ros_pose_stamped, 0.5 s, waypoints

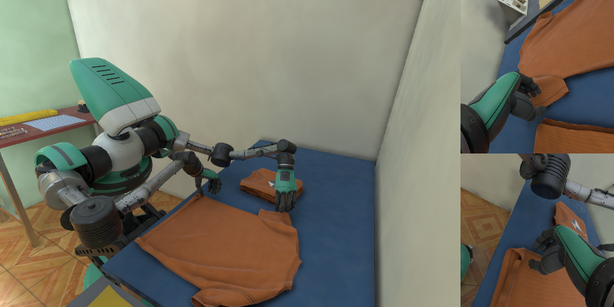R 393 155 41, 0 1 -100, 21 98 1, 29, tips 15 25 125, 21 68 125, 4 69 125, -13 69 122, -27 72 109. L 683 215 44, 0 1 -100, -34 94 1, 29, tips 15 -25 125, 21 -69 126, 4 -69 125, -13 -70 121, -27 -71 109. Base. Camera 886 -510 585, -45 79 -41, 87 50 1
right_pose: {position: {x: 0.3925, y: 0.1551, z: 0.0413}, orientation: {x: 0.106, y: 0.994, z: 0.003, w: 0.001}}
right_gripper: {position: 0.0286}
right_thumb: {thumb_x: 0.0148, thumb_y: 0.0251, thumb_z: 0.1246}
right_index: {index_x: 0.0208, index_y: 0.0683, index_z: 0.1250}
right_middle: {middle_x: 0.0039, middle_y: 0.0690, middle_z: 0.1252}
right_ring: {ring_x: -0.0126, ring_y: 0.0694, ring_z: 0.1216}
right_little: {little_x: -0.0275, little_y: 0.0718, little_z: 0.1092}
left_pose: {position: {x: 0.6830, y: 0.2146, z: 0.0443}, orientation: {x: -0.172, y: 0.985, z: 0.003, w: 0.002}}
left_gripper: {position: 0.0285}
left_thumb: {thumb_x: 0.0147, thumb_y: -0.0250, thumb_z: 0.1247}
left_index: {index_x: 0.0206, index_y: -0.0686, index_z: 0.1255}
left_middle: {middle_x: 0.0042, middle_y: -0.0685, middle_z: 0.1250}
left_ring: {ring_x: -0.0127, ring_y: -0.0697, ring_z: 0.1211}
left_little: {little_x: -0.0275, little_y: -0.0714, little_z: 0.1090}
base: {forward: 0.0000, left: 0.0000, turn_left: 0.000}

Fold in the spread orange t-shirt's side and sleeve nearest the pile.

right_pose: {position: {x: 0.3921, y: 0.1579, z: 0.0164}, orientation: {x: 0.102, y: 0.995, z: 0.003, w: 0.001}}
right_gripper: {position: 0.0288}
right_thumb: {thumb_x: 0.0145, thumb_y: 0.0249, thumb_z: 0.1247}
right_middle: {middle_x: 0.0041, middle_y: 0.0694, middle_z: 0.1252}
right_ring: {ring_x: -0.0126, ring_y: 0.0690, ring_z: 0.1216}
right_little: {little_x: -0.0274, little_y: 0.0716, little_z: 0.1092}
left_pose: {position: {x: 0.6847, y: 0.2152, z: 0.0174}, orientation: {x: -0.173, y: 0.985, z: 0.004, w: 0.003}}
left_gripper: {position: 0.0283}
left_thumb: {thumb_x: 0.0148, thumb_y: -0.0250, thumb_z: 0.1248}
left_index: {index_x: 0.0205, index_y: -0.0685, index_z: 0.1256}
left_middle: {middle_x: 0.0042, middle_y: -0.0686, middle_z: 0.1250}
left_ring: {ring_x: -0.0127, ring_y: -0.0695, ring_z: 0.1211}
left_little: {little_x: -0.0274, little_y: -0.0713, little_z: 0.1090}
base: {forward: -0.0001, left: 0.0000, turn_left: 0.000}
